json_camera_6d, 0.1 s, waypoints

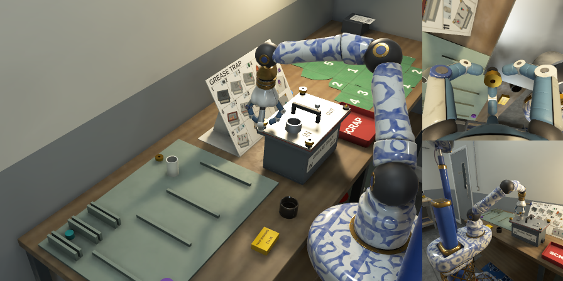R 169 -50 1564, 1 81 58, 72 40 -57, 37, tips 0 -27 132, 23 13 133, -23 13 132. Base. Camera 1057, -1 -81 -59
{"arm": {"position": [0.169, -0.050, 1.564], "rotation": [0.697, -0.425, 0.577, 0.717, 0.402, -0.570], "gripper": 0.037, "thumb": [0.000, -0.027, 0.132], "index": [0.023, 0.013, 0.133], "middle": [-0.023, 0.013, 0.132]}, "base": [0.000, 0.000, 0.000]}

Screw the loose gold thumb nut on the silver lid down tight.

{"arm": {"position": [0.170, -0.050, 1.563], "rotation": [0.702, -0.422, 0.573, 0.712, 0.405, -0.574], "gripper": 0.024, "thumb": [0.000, -0.018, 0.132], "index": [0.016, 0.009, 0.133], "middle": [-0.016, 0.009, 0.133]}, "base": [0.000, -0.001, 0.000]}
